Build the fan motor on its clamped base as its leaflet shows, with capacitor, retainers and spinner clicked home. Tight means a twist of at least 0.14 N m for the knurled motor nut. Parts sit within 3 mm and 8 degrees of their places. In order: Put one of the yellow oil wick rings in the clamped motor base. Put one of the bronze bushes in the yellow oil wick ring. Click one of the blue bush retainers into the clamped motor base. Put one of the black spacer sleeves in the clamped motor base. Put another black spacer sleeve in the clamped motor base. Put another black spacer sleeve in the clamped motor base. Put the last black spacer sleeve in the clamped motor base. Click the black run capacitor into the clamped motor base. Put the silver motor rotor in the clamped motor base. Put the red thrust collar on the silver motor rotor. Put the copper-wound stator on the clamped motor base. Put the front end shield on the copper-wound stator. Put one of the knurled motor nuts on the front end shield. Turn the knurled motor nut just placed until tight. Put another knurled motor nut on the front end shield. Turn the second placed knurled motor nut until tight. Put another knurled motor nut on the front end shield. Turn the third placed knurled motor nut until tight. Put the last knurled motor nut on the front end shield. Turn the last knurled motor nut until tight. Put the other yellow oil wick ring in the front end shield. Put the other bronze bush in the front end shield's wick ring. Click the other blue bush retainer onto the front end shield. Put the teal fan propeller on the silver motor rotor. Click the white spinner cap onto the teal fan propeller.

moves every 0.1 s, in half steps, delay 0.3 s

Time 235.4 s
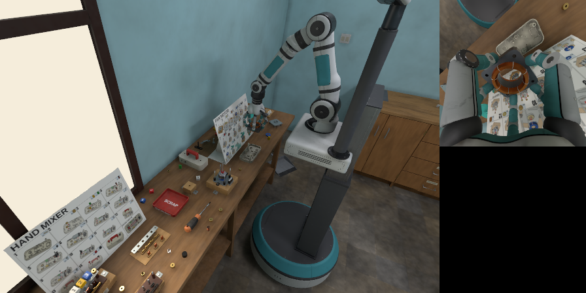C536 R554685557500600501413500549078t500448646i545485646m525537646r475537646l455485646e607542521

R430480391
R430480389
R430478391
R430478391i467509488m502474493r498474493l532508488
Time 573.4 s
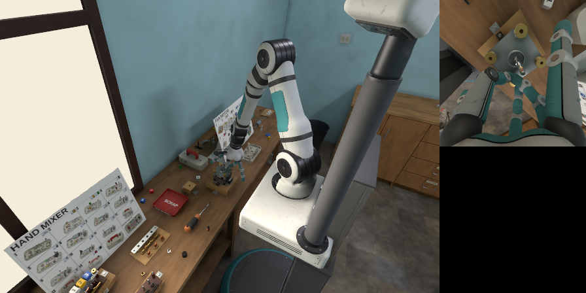C536 R517706485486599504554504584009t500490644i598468641m507493638r504517644l405469642e547552445

Rt500521484i504499497m488498493r498480489l494498497
Rt500503496i507498494m497511502r488494500l485495491
Rt500490502i513496489m505522507r480505506l483494489
Rt500488503i512496490m506524509r479507508l485495488
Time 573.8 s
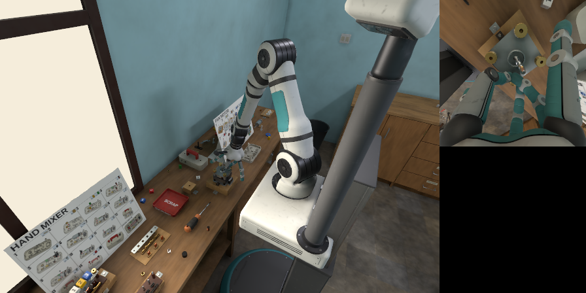C536 R517706484486599504554504584009t500490644i598468641m508492638r511512639l409471644e547551445

Rt500489503i511496491m505522509r481507508l491497492
Rt500495501i507498494m503516505r486506505
Rt500499500i507498494m499509502r494501501
R500498500t500502500i504499496m498502500r498499500
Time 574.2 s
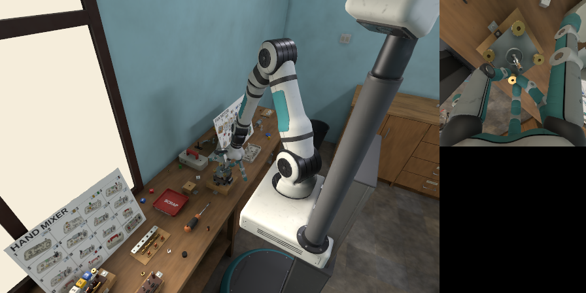C536 R518706485486599505554504584020t500480646i606466636m514509644r495516644l391465633e547551445

R500492500
R500486500t500501500l496499496
R499482502m500498500
R499484502
